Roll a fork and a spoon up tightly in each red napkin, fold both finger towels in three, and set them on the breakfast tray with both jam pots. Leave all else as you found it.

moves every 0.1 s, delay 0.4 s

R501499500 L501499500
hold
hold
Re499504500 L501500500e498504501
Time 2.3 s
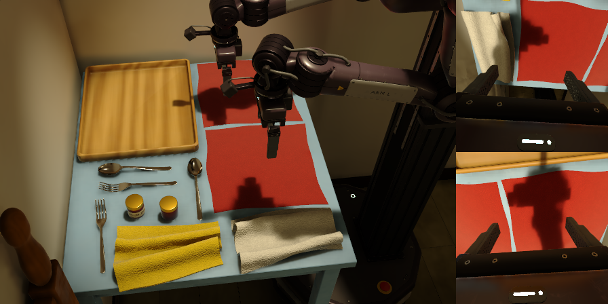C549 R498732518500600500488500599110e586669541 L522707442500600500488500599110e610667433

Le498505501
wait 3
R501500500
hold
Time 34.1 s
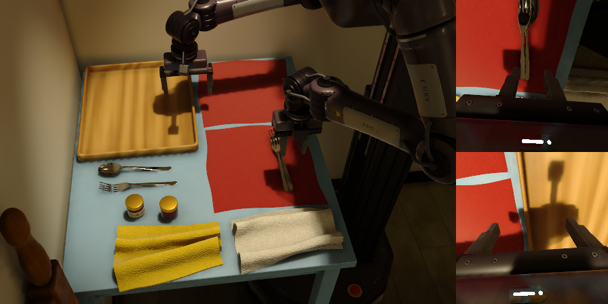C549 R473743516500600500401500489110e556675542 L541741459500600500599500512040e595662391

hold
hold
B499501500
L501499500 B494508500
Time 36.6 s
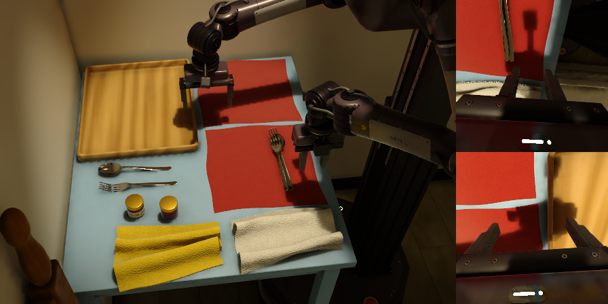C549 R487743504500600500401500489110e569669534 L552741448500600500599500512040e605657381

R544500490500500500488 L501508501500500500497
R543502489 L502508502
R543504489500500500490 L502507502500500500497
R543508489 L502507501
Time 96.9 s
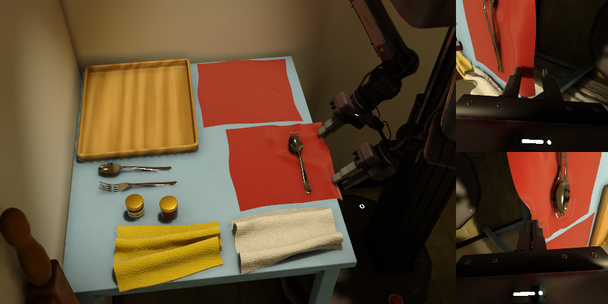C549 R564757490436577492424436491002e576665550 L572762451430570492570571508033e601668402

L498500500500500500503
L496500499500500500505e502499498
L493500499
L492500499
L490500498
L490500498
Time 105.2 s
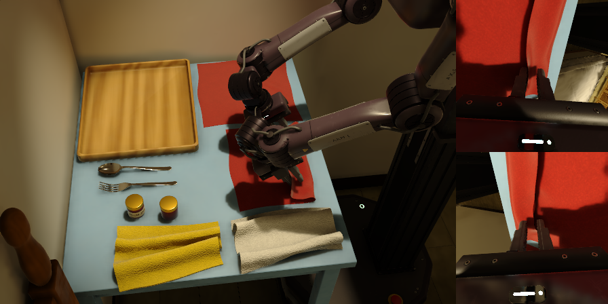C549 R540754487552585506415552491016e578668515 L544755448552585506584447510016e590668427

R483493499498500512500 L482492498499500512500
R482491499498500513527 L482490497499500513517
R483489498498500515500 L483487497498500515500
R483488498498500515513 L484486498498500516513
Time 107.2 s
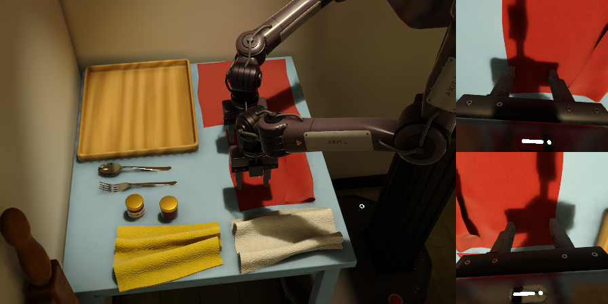C549 R511756484501600500401501489056e571667538 L516756445501600500599499512056e589668407

L501501500
R501501500
hold
hold
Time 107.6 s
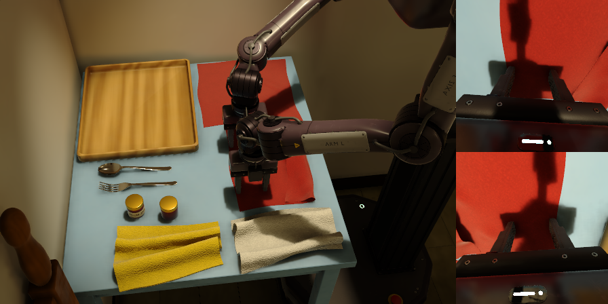C549 R511760483499600500401500489056e569667538 L515760445500600500599500512056e587668407

R501501500500500500490 L501501500500500500490
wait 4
L502501500
hold
hold
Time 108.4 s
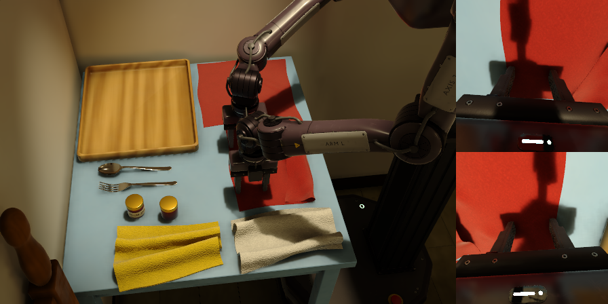C549 R511760483500600500401500489051e569667538 L515760445500600500599500512055e587668407

hold
hold
hold
hold
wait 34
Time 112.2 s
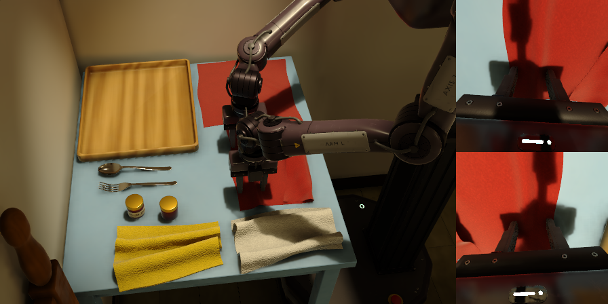C549 R511760483500600500401500489046e569667538 L515760445500600500599500512046e587668407

hold
hold
hold
hold
R501501501500500500490 L502501500500500500490
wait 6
R501501500500500500497
R501501500500500500490
hold
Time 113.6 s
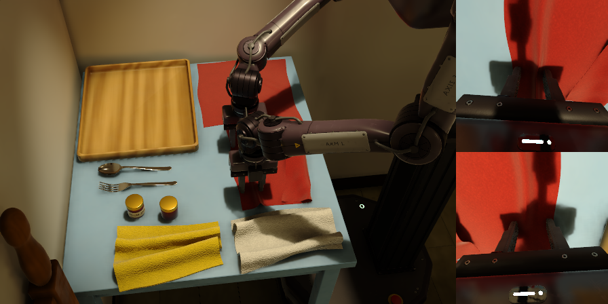C549 R511760483500600500401500489046e569667538 L515760445500600500599500512036e587668407

R501501501500500500509
hold
hold
hold
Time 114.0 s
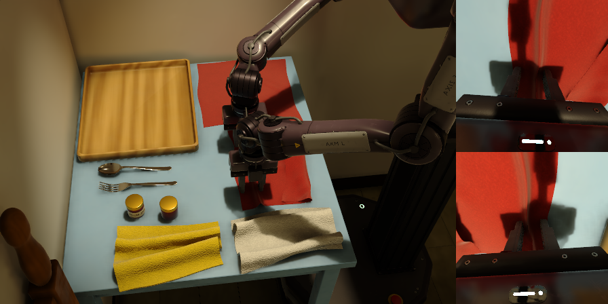C549 R511760483500600500401500489027e569667538 L515760445500600500599500512036e587668407

hold
hold
hold
hold
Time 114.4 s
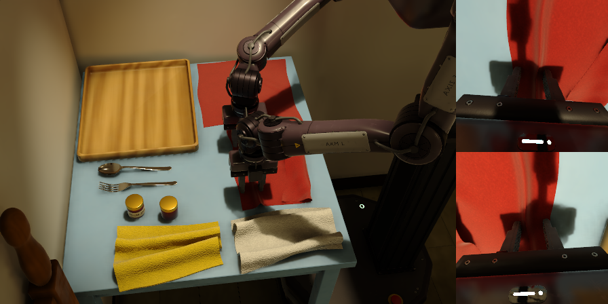C549 R511760483500600500401500489035e569667538 L515760445500600500599500512036e587668407

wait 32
R501501500500500500490 L501501500500500500490
hold
hold
hold
hold
L502501500500500500497
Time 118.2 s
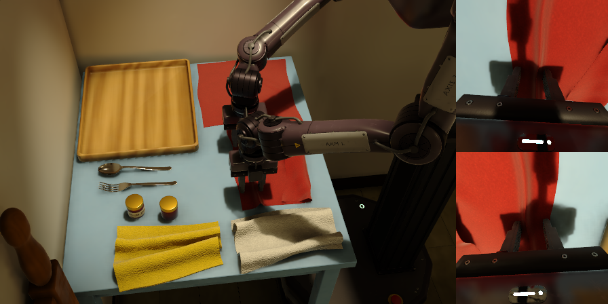C549 R511760483500600500401500489035e569667538 L515760445500600500599500512036e587668407

L502501500500500500490
hold
L502501500500500500509
hold
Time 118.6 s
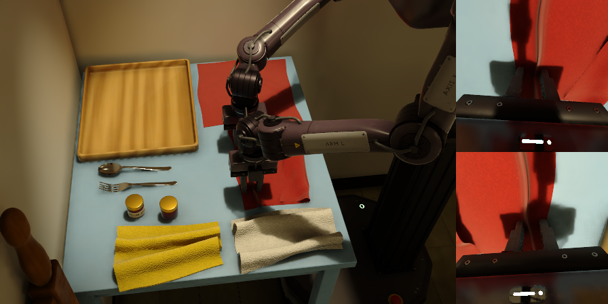C549 R511760483500600500401500489026e569667538 L515760445499600500599501512026e587668407

hold
hold
hold
hold
R501501501500500500494 L502501499500500499494
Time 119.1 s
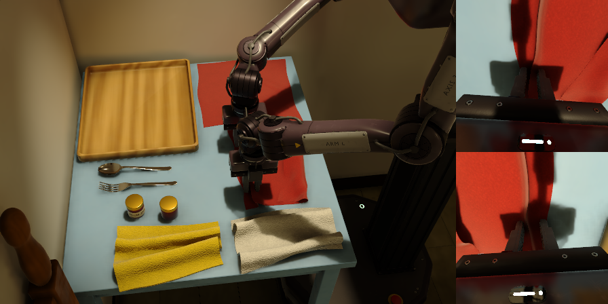C549 R511760483500600500401500489026e569667538 L515760445499600500599501512017e587668407

hold
hold
R501501500500500500494 L501501500500500500494
L502501500500500500494
R501501501500500500495 L502501500500500500494
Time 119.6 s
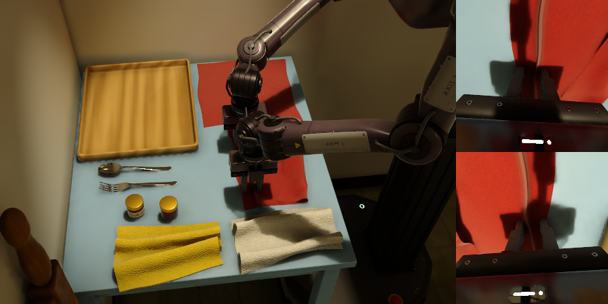C549 R511760483500600500401500489026e569667538 L515760445500600500599500512026e587668407

L501501500500500500495
R501501500500500500497 L501501500500500500496
L501501500500500500497
R501501500500500500497
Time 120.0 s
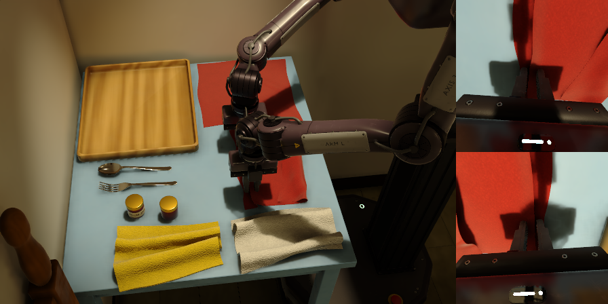C549 R511760483499600500401499489015e569667538 L515760445500600500599500512014e587668407

L501501499500500500497
hold
hold
hold
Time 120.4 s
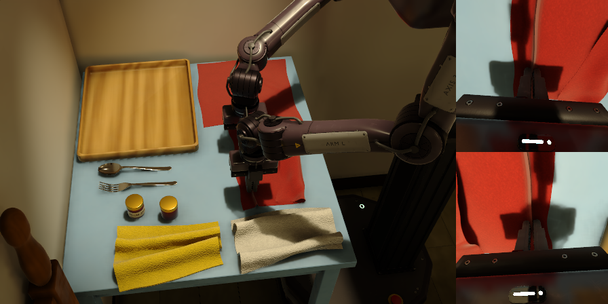C549 R511760483499600500401499488005e569667538 L515760445500600500599500512003e587668407

R500501501500500500504
L501501499500500500504
hold
R501501500
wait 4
R502496500 L502496500
R503490501 L504490500
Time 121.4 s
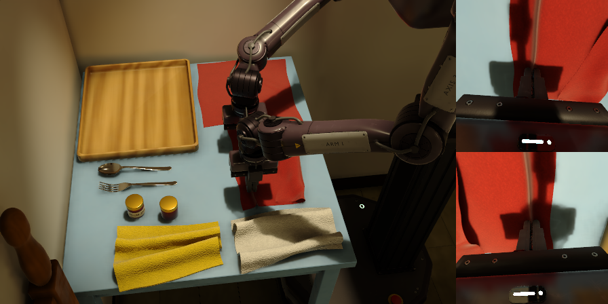C549 R511760483499600500401499488002e569667538 L515760445500600500599500512002e587668407

R506484501 L506484500
R510481501 L509481500
R512480502 L513481501
R514481502500500501500 L514481502499500501500
R517484502500500502500 L516483502499500503500
R519486502500500503500 L518486502499500504500
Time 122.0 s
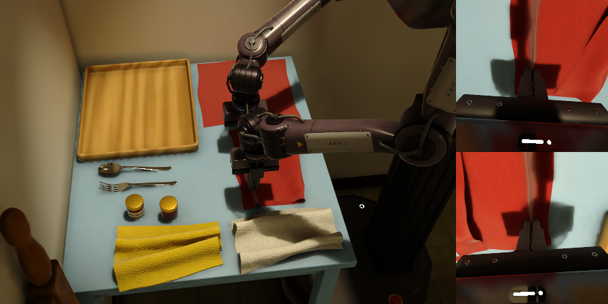C549 R512756484500600500401499489002e571667539 L516756445500600500599500512002e590668406

R519489502500500505500 L520490502500500504500
R520492502500500506500 L520492502500500505500
R520495502499500506500 L520494502499500506500
R520496502499500506500 L519496503499500507500
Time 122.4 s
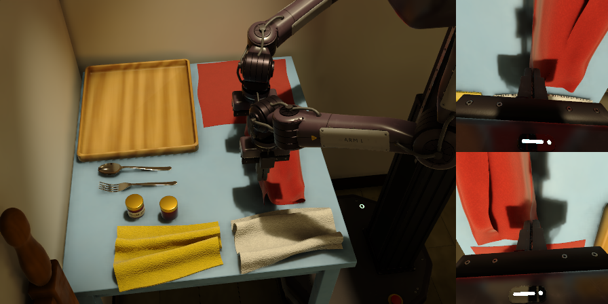C549 R518748484498600500401498489002e579668543 L522748445497600500599503512002e598669404

R517497502499500506500 L516498502499500506500
R513499502499500505500 L513499501500500505500
R507500501 L508499501
hold
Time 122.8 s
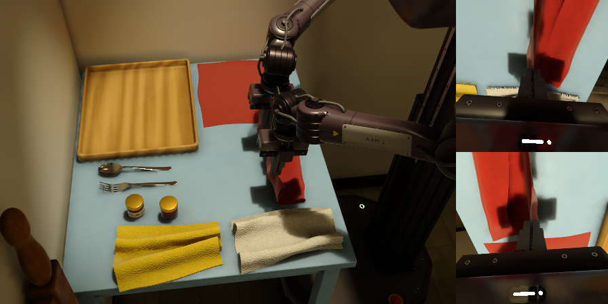C549 R525744485491600499401491489002e583665553 L530744446491600499599509512002e605666395

hold
hold
R502499500500500501500
R505499501500500502500 L505500501499501502500
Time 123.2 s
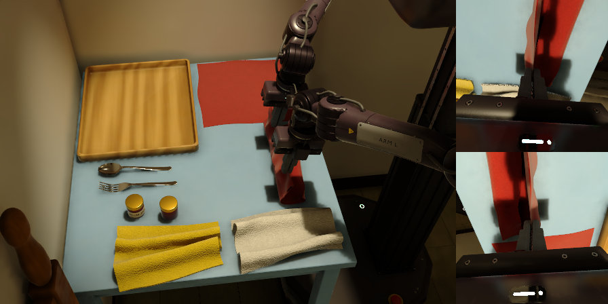C549 R532744486483598498402483489002e581661562 L536744447483598498598518512002e605663386

R509500501500500504500 L510500501499501504500
R514501501499500506500 L514500501499500506500
R518501501499500507500 L516501503500500507500
R519502501499500508500 L518502503500500508500
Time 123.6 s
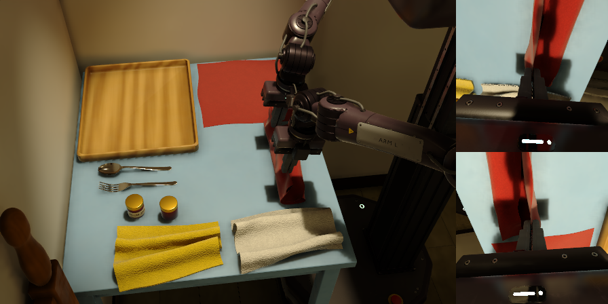C549 R532744486483598498402483489002e581661562 L536744447483598498598517512002e605663386

R518503502499500509500 L519503502499500509500
R518505503499499509500 L519506502499500509500
R518508503499500510500 L518508502499500510500
R517510502499500511500 L517510501498500511500
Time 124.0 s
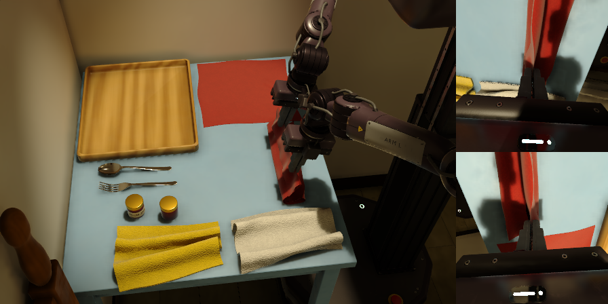C549 R537744486475597497404475489002e575657568 L541744448475597497596525511002e601659378

R516511503499500511500 L516511500498499511500
R514512503499500511500 L514512501499500511500
R512512502499500511500 L512512501498500511500
R509510501499500510500 L509510501498500510500
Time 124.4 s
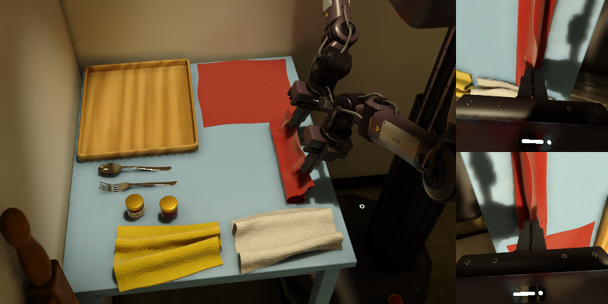C549 R544746487464593496408464489002e564654568 L548746449464593496592536511002e590656374

R506508501499500507500 L506507501499500507500
R503504500499500504500 L503504501500500504500
hold
L501500500
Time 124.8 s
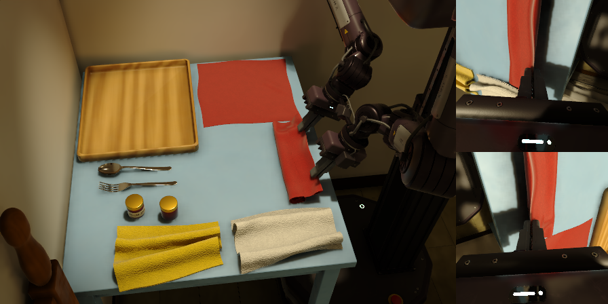C549 R550752488447585494416447490002e559658558 L555752449447585494584553510002e584660382

R501500500
R501500500500501500523 L501500500500499500523
hold
L501499500500500500500
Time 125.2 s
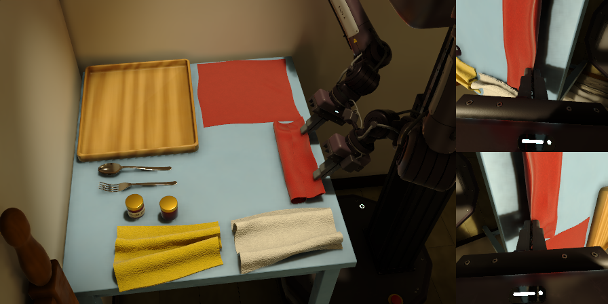C549 R552754488441581493420441490002e560660553 L556754450441581493580559509002e585662387

hold
hold
hold
hold
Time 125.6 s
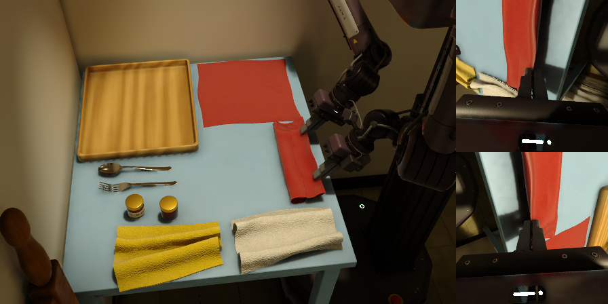C549 R552754488441581493420441491002e561660553 L556754450441581493580559510002e585662387

hold
R502500500501500497504 L502500500500500497504
R503500500501500493512 L503501500501500493512
R504499501501500490500 L503501501501500490500
R505499501502500487521 L504500501501500487521
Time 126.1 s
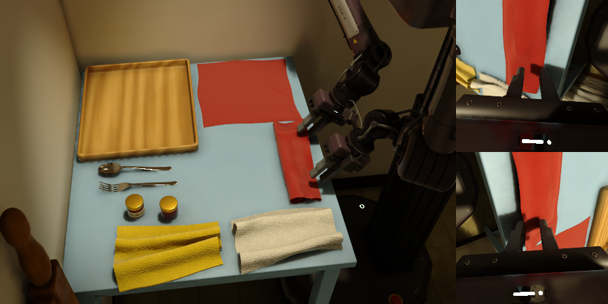C549 R552754488442581493420441491025e561660553 L556754449442581493580559510025e585662387

R505499500502500485500 L505499501502500485500
R504499500501500485520 L505499501502500485508
R505499500501500485500 L505500501502500485500
R505498501501499486505 L505499500502500486504
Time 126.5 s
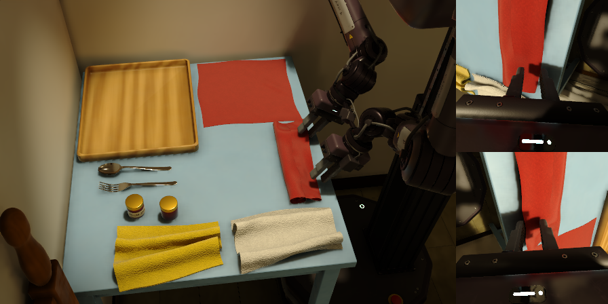C549 R553754488449586494415449490025e561658558 L557754449449586494585551510032e586660383

R505498501501499488500 L505499500502500488500
R504499501501500491500 L504500500502501491500
L503500500
R501500500 L501499500500500499500
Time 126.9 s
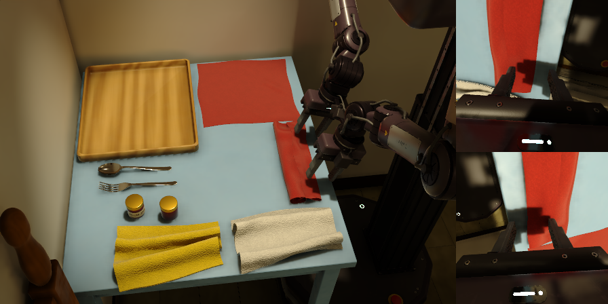C549 R554754488470595497405469490054e568656567 L558754450470595496595531511054e594658377

hold
hold
R500500499501500495500 L501500501501500495500
R500500499501500490500 L500500501501500490500
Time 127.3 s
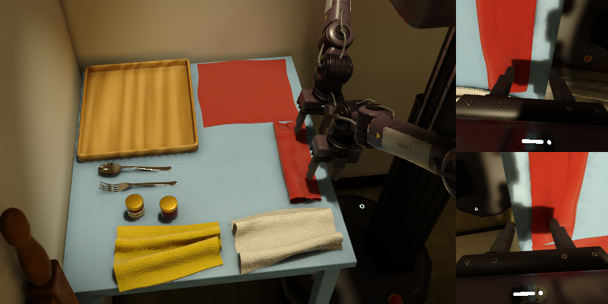C549 R556753489482598498402482489059e575657569 L560754450482598498598518511058e601659377

R500501500501500487500 L500500500501500488500
R500503501502500487500 L500501499501500487500
R502505501502500490500 L502504499501500490500
R503507501501500495500 L503506500501500495500
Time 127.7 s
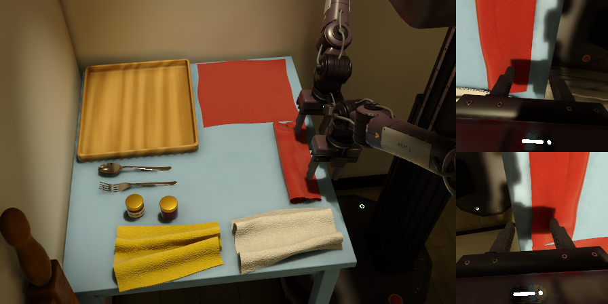C549 R555753488485599498402485489059e577657568 L560754450486599499598515512058e603659378

R504509501500500498500 L504508500500500498500
R505509501 L505508501500500499500
R508506500 L508506501
R511503501 L510503501
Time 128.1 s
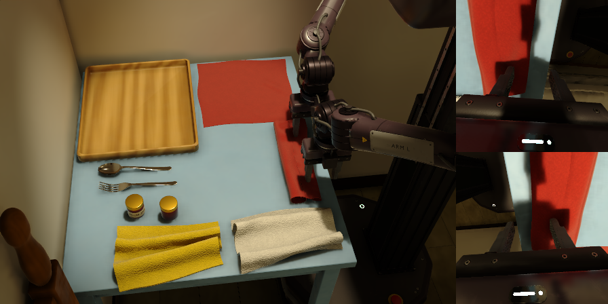C549 R555754489501600500401501489059e586662560 L559755450502600500599498512058e611664389

R513502502 L512501501
R512501502 L512500502
R511500501 L511500502
R510500501 L511500501
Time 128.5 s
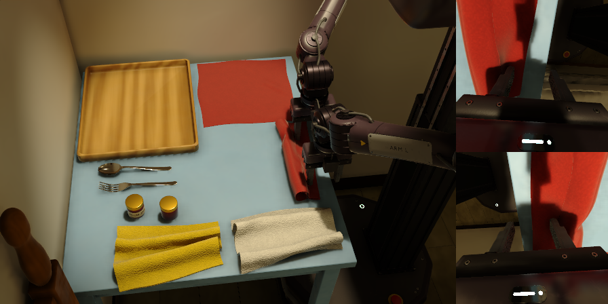C549 R557758489505600500401505489058e586663560 L562758450505600501599495512058e611664390

R509500501 L509500500
R507500500 L507500501
R504499500
hold
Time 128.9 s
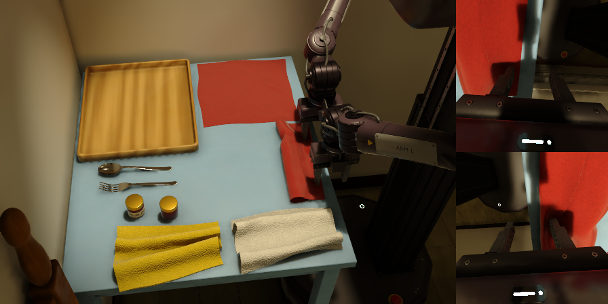C549 R562759490505600501401505489059e587662562 L566759451505600501599495512058e612663388

R501500500
hold
hold
hold
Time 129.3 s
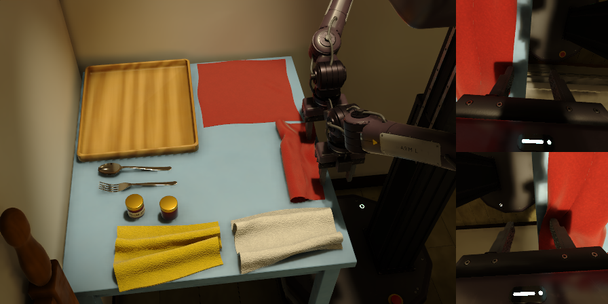C549 R565759490505600500401505489059e587661563 L569759451505600501599495512058e612662387

R500494500 L501493500
R500488500 L501485499
R500485500 L498479496500500503500
R499484499 L495476492499500506500
R491484497 L490478489498500511500
R484486495 L488482488498500514500
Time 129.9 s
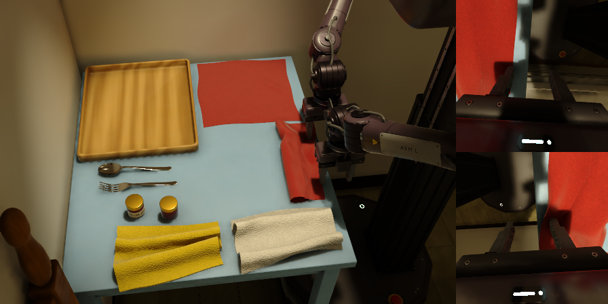C549 R565758490505600500401505489059e588661563 L569758451505600501599495512058e613662386

R479489493500500501500 L489486489499500515500
R477492492 L491488493499500515500
R477496493500500501500 L493490495498500515500
R480499494500500502500 L495492496498500515500
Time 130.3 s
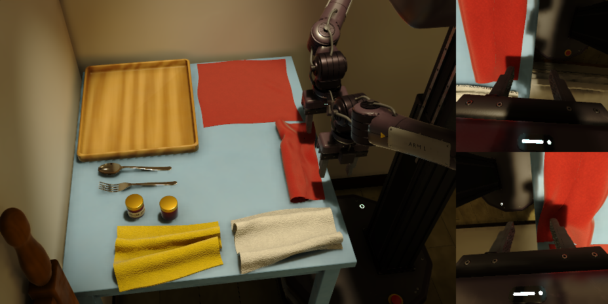C549 R564752490505600500401505489059e590661563 L567749449498600500599502512058e612658378

R480499494 L496494497498500515500
R480499494500500502500 L496495497498500514500
R484500494500500502500 L497496498498500512500
R489500496 L499498499498500509500
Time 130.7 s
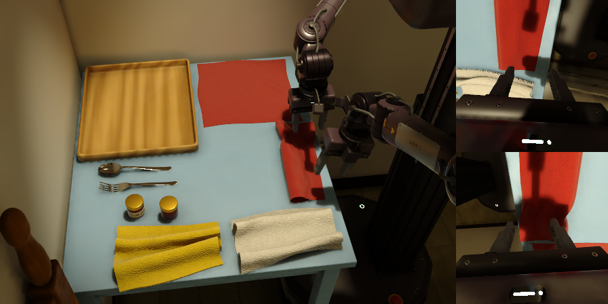C549 R553748486504600500401503489059e590664557 L562743444473596497596527512058e595651367

R495499498500500501500 L500499499499500505500
hold
hold
R500500500
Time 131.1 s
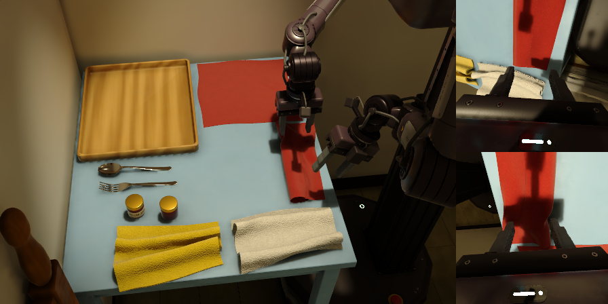C549 R544748483501600500401501488059e586665553 L559740443454589495588546510058e579652373

hold
R500504501
R500508503500500500497
R500512504
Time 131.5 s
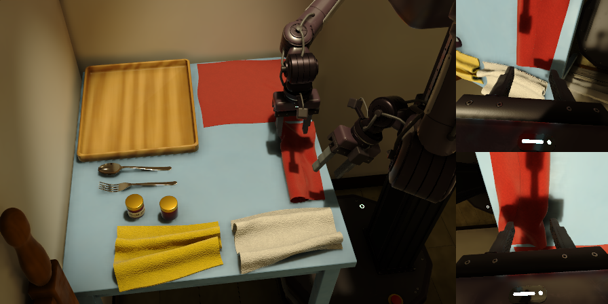C549 R543748483500600500401500488059e585665553 L559740443450587495586550510058e577653375

R501515503
R500515502
R501513501
R501511500
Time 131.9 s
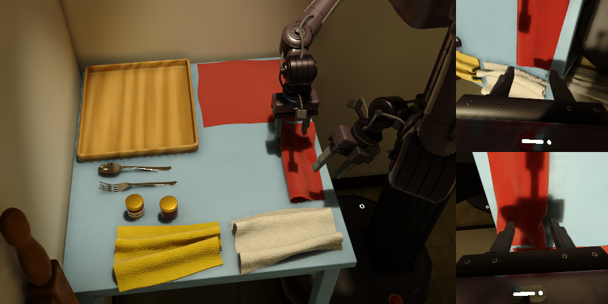C549 R542749483500600501401500489059e584665553 L559740443450587495586550510058e577653375

R501509501
R501506500
R501504500
R501502500
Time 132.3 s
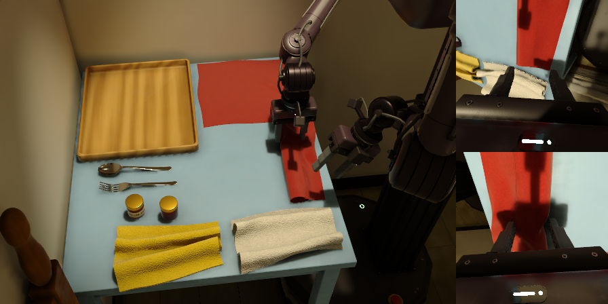C549 R542756484500600501401500488056e581665553 L559740443450587494586550510058e577653375

hold
hold
R500500500500500500497
hold
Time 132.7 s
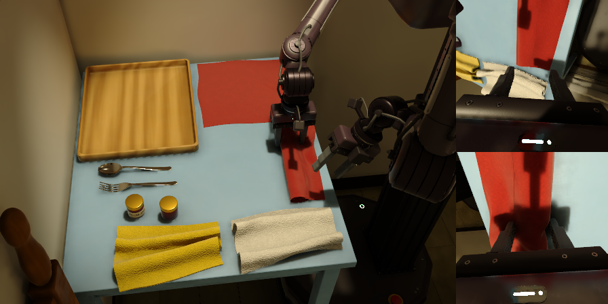C549 R542759484500600501401500488056e580665553 L559740443450587495586550510058e577653375

hold
hold
R501500501499500501497
hold
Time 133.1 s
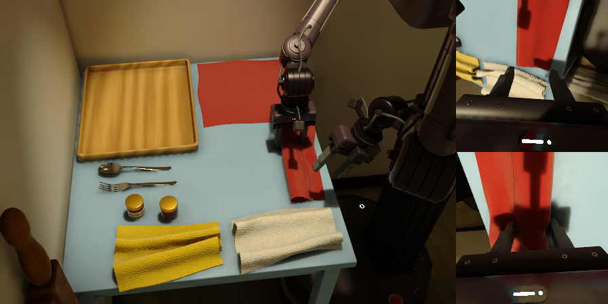C549 R542759484500600501401500488056e580665553 L559740443450587495586550510058e577653375

R501500501500500500497
R500500500
R500500500500500500497
hold
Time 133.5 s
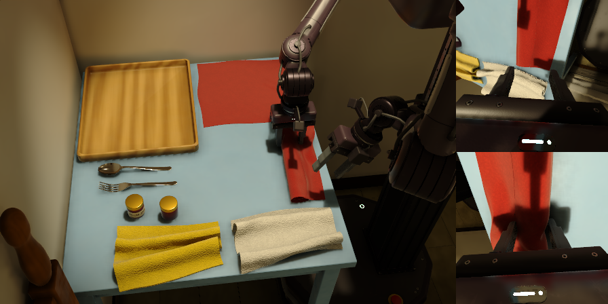C549 R542759484500600500401500488050e580665553 L559740443450587495586550510058e577653375

R501500500500500501497
hold
R501500500500500500497
hold
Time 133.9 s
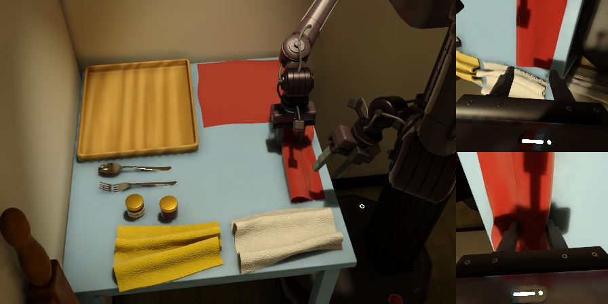C549 R542759484500600500401500488044e580665553 L559740443450587494586550510058e577653375

R501500500500500500497
hold
R501500500500500500497
hold
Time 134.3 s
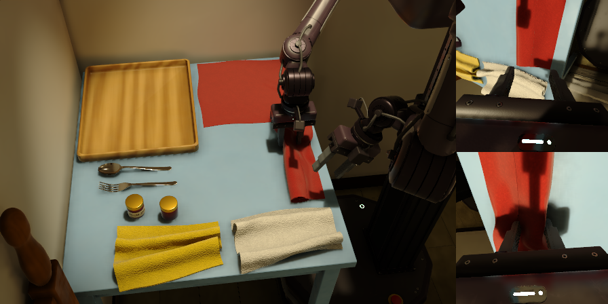C549 R542759484500600500401500488038e580665553 L559740443450587494586550510058e577653375

R501500501500500500497
hold
R500501500500500501497
hold
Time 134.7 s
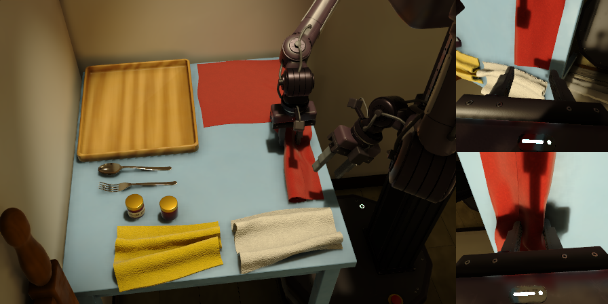C549 R542759484500600500401500488033e580665553 L559740443450587495586550510058e577653375

R500500501500500500497
hold
hold
R501501500
